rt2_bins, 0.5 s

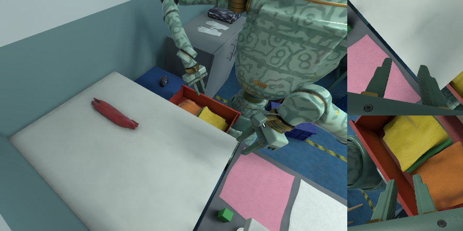R 274 -233 832, -10 46 -88, 89 -35 -29, 25. L 516 57 944, 29 -26 -92, -78 -62 -8, 40. Base. Camera 854 4 1405, -50 -34 -79, -61 79 4

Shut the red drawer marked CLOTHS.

0 79 125 110 155 112 190 197 128 128 128 128 128 128 162 128 128 128
